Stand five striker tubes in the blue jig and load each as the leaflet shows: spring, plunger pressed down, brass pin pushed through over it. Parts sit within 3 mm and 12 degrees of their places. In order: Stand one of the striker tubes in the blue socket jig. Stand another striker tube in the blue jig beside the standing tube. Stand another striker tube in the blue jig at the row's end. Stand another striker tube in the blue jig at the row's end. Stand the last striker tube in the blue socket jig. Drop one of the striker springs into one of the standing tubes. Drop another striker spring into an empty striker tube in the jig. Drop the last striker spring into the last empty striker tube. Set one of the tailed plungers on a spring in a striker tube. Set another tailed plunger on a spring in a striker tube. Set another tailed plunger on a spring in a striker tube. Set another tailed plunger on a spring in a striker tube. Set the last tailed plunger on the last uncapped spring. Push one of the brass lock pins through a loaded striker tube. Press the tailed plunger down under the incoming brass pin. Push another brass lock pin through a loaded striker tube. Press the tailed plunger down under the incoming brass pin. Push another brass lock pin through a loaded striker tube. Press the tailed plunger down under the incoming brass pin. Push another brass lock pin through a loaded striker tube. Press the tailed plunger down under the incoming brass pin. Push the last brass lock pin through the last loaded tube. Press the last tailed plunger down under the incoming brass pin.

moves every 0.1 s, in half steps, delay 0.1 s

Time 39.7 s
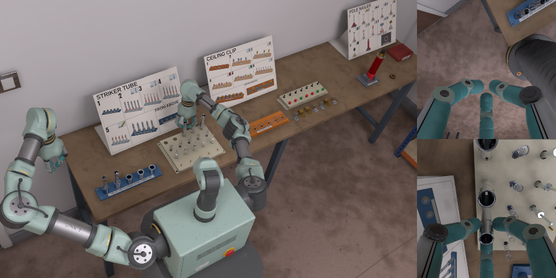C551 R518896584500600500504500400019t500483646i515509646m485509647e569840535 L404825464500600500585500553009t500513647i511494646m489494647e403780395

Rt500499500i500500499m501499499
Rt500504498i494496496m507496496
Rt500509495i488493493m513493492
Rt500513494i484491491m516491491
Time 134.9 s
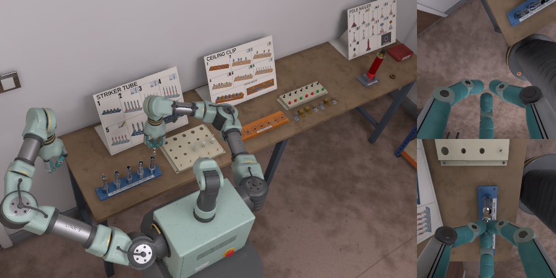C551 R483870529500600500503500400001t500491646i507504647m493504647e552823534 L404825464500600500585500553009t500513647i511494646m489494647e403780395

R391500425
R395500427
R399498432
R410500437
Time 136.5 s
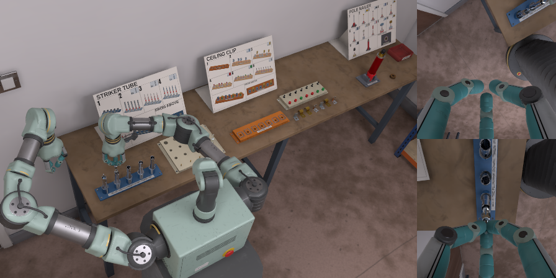C551 R448872506500600499503499400001t500491646i507504647m493504647e517823515 L403825464500600500585500553009t500513647i511494646m489494647e403780395

R503510499
R504522498i495496497m505496497
R504534498
R503546499
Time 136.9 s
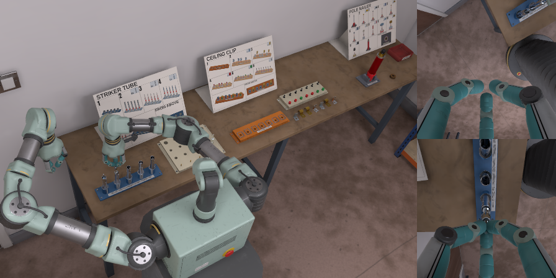C551 R448875506501600499503499400001t500491646i507504647m493504647e517825515 L404825464500600500585500553009t500513647i511494646m489494647e403780395

R503552499
R503548499
R506536499
R504520498
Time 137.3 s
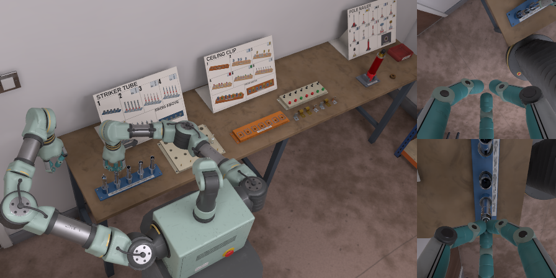C551 R448884506501600499503499400001t500491646i507504647m493504647e518832514 L403825464500600500585500553009t500513647i511494646m489494647e403780395

hold
hold
hold
hold
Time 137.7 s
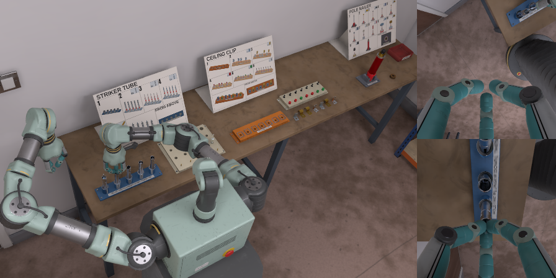C551 R448887506501600499503499400001t500491646i507504647m493504647e518834514 L404825464500600500585500553009t500513647i511494646m489494647e403780395

hold
R504496500
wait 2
Rt500502499i498498499m502499499
Rt500499500i499500500m501500500
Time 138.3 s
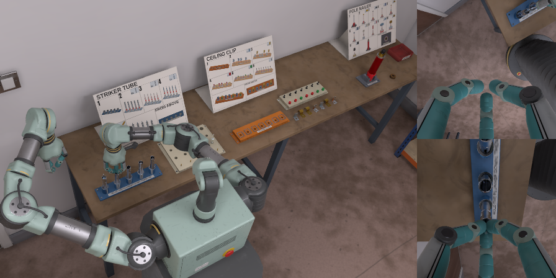C551 R448886506501600499503499400001t500491646i507504647m493504647e518834514 L404825464500600500585500553009t500513647i511494646m489494647e403780395

Rt500498500i501501500m499501500
Rt500497500i502501500m497501500
Rt500497500i504502500m496502500
Rt500495500i506504500m494503500
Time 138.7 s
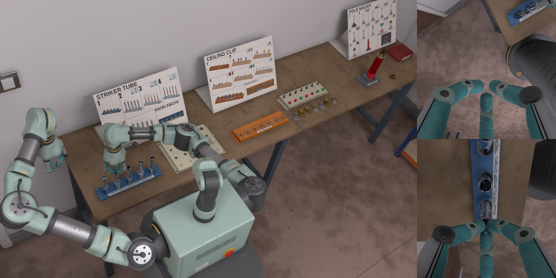C551 R448886506501600499503499400005t500488647i509504647m491505647e518834514 L404825464500600500585500553009t500513647i511494646m489494647e403780395

Rm496503500
hold
hold
hold
R504486498
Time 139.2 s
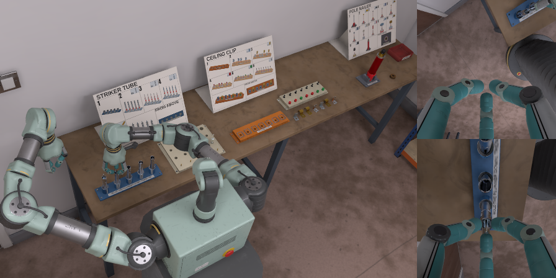C551 R448886506501600499503499400016t500484647i514508647m486508647e518834514 L404825464500600500585500553009t500513647i511494646m489494647e403780395

R504468498
R516450508
R538438522
R567448544
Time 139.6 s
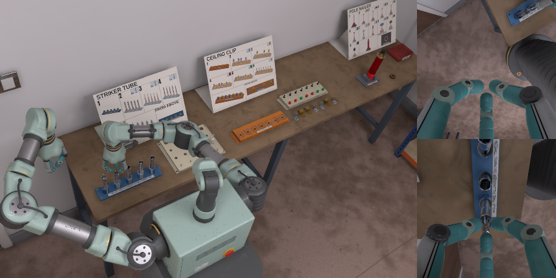C551 R449882506501600499504499400016t500484647i514508647m486508647e518831515 L403825464500600500585500553009t500513647i511494646m489494647e403780395

R594472561
R611498572
R616510575e606524554
R616514575
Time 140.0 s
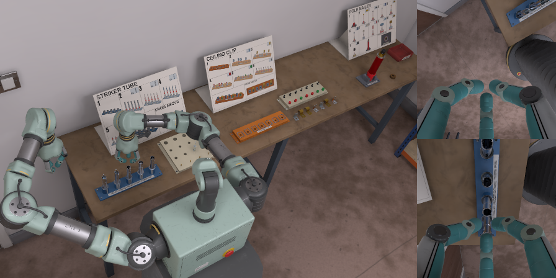C551 R463876516500600500503500400016t500484647i514508647m486508647e532827525 L404825464500600500585500553009t500513647i511494646m489494647e403780395

R616514575
R617514576
R617514576
R617514576
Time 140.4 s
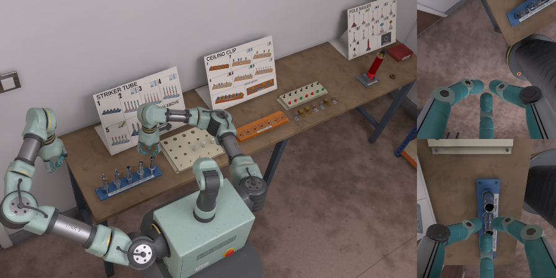C551 R483879530500600499503499400016t500484647i514508647m486508647e553831533 L404825464500600500585500553009t500513647i511494646m489494647e403780395

R616514575
R616514575502500501500e602526504
R616514575e597528498
R617514576
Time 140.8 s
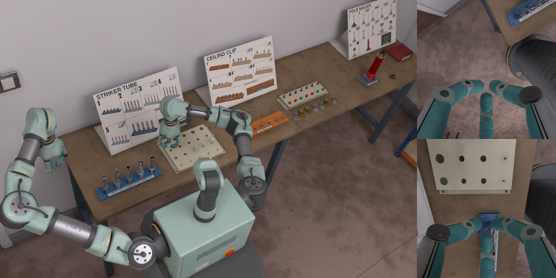C551 R503882544500600499503499400016t500484647i514508647m486508647e573834536 L404825464500600500585500553009t500513647i511494646m489494647e403780395

R617514576
R607524570
R589540558
R562554540
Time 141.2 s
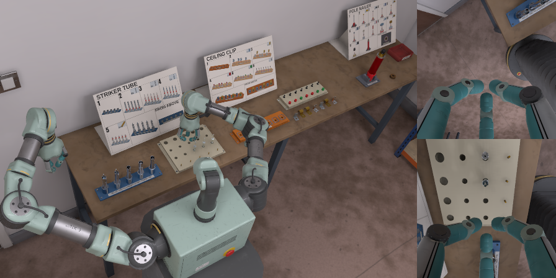C551 R523886558499600500503500400016t500484647i514508647m486508647e590838535 L404824464500600500585500553009t500513647i511494646m489494647e403780395

R535564520
R515562507
R504556500
R501540498
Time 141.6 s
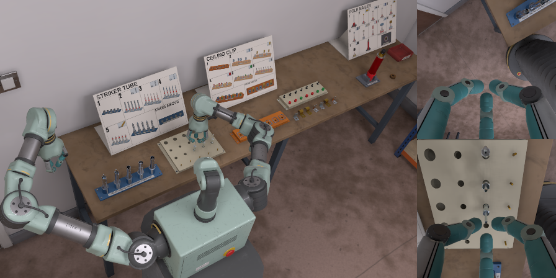C551 R532897563500600499503499400016t500484647i514508647m486508647e595844532 L404824465500600500585500553009t500513647i511494646m489494647e403780395

R502522497
hold
hold
hold
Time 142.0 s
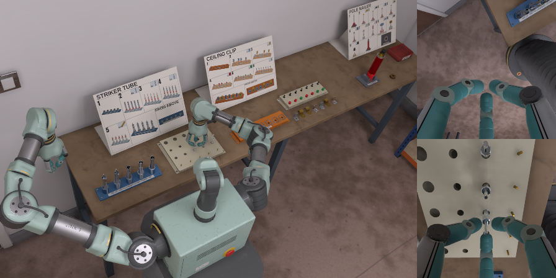C551 R532902563500600500503500400016t500484647i514508647m486508647e595848531 L404825464500600500585500553009t500513647i511494646m489494647e403780395

hold
hold
R499498497
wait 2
R499496497t500505500i494497500m505497500
hold
Rt500505500i494497499m505497499
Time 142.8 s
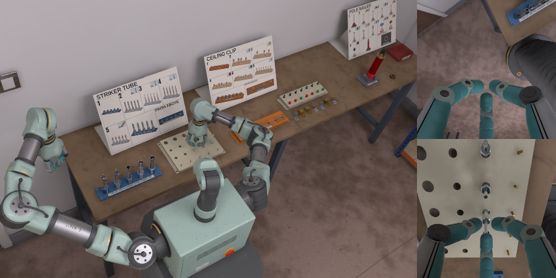C551 R531902563500600500503500400015t500485647i514508647m487507647e595848531 L404824464500600500585500553009t500513647i511494646m489494647e403780395

Rt500505500i494496499m506497499
R501498498t500505500i495497500m505497500
Ri495497500m502499500
Rt500503498i496497497m504498497
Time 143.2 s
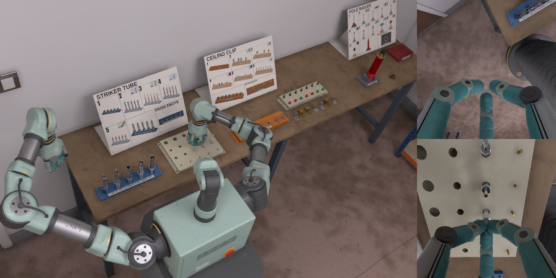C551 R531902563500600500503500400002t500491647i507504648m492504647e595848531 L404824464500600500585500553009t500513647i511494646m489494647e403780395

Rt500504497i494496495m506497495
R501490498i495497495
R503470499m505497497
R503444499
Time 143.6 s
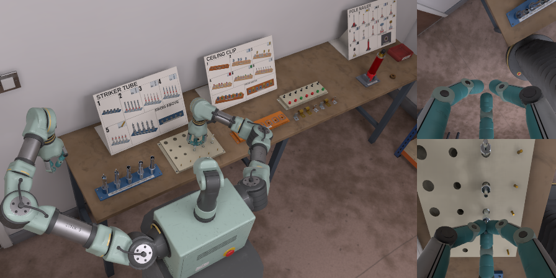C551 R531901563500600500503500400001t500491647i507504646m493504646e595848531 L404825465500600500585500553009t500513647i511494646m489494647e403780395

R504420498
R494404491
R477398480
R452410464
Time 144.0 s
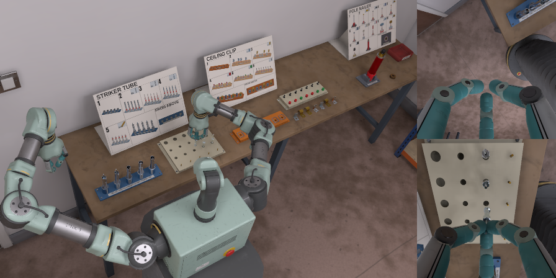C551 R531888562499600500503500400001t500491647i507504646m493504646e595840533 L404824464500600500585500553009t500513647i511494646m489494647e403780395

R427432448
R409452434e422474514
R399464427
R396468425
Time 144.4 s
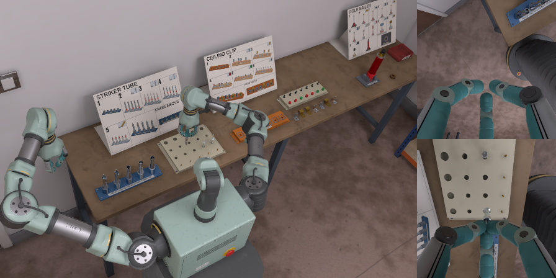C551 R518876553500600500503500400001t500491647i507504646m493504646e587831536 L404824464500600500585500553009t500513647i511494646m489494647e403780395

R397470424
R397470424
R397472424
R396478425
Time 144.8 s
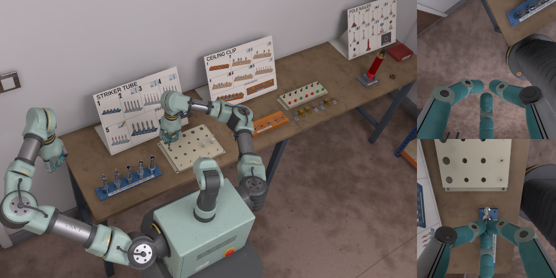C551 R499872540500600500503500400001t500491647i507504646m493504646e571826537 L404825464500600500585500553009t500513647i511494646m489494647e403780395

R394486424
R393492426e385498471
R393496426
R398498429
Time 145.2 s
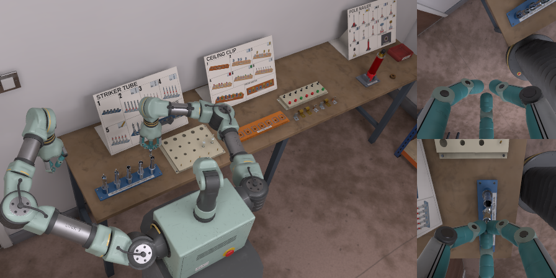C551 R480870527500600500503500400001t500491647i507504646m493504646e551822534 L404825464500600500585500553009t500513647i511494646m489494647e403780395

R405498434
R423502445
R447508461
R470512476
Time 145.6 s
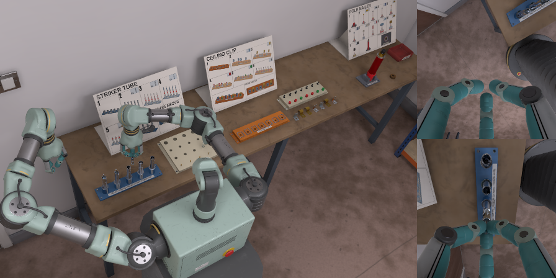C551 R463870516500600500503500400001t500491647i507504646m493504646e533822526 L403825464500600500585500553009t500513647i511494646m489494647e403780395

hold
hold
hold
hold
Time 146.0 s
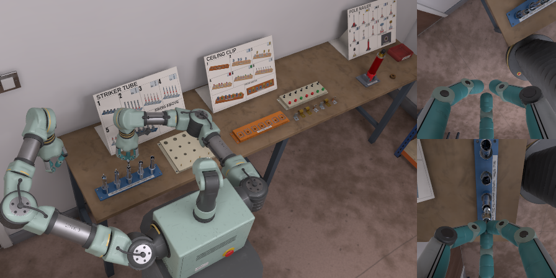C551 R460872514500600500503500400001t500491647i507504646m493504646e529823524 L404825464500600500585500553009t500513647i511494646m489494647e403780395

hold
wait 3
R504496500
Ri496497498m504497498
hold
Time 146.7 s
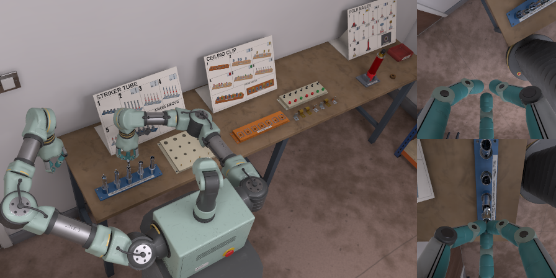C551 R460872514500600500503500400001t500491647i507504646m493504646e530823524 L404825464500600500585500553009t500513647i511494646m489494647e403780395

hold
R504498498504500500500
R502498497506500502500
R502500497506500502500
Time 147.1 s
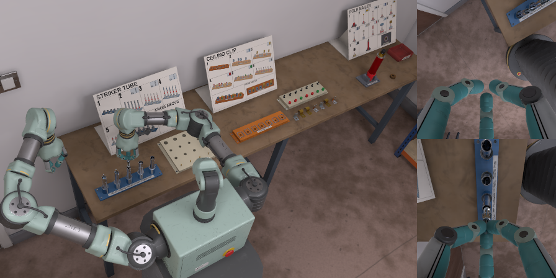C551 R460872514500600501503501400001t500491647i507504646m493504646e530823524 L404825464500600500585500553009t500513647i511494646m489494647e403780395

R501502498
hold
R504504498
R504506498
